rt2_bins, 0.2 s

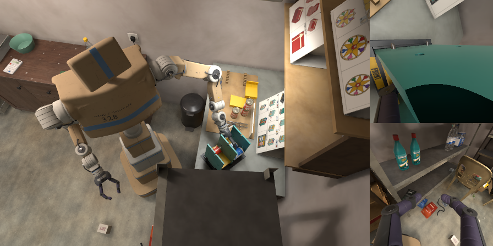R 334 -250 989, 85 11 -52, 17 -98 6, 40, tips 0 -29 146, 0 28 147. L 398 518 928, 69 7 -72, 71 9 69, 64, tips 0 41 146, 0 -40 146. Base. Camera 699 33 2306, -39 20 -90, 48 88 -1

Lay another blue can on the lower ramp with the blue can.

0 128 128 128 128 128 128 174 128 128 128 128 128 128 113 126 143 128 128 128 112 128 128 128 128 128 128 128 128 128
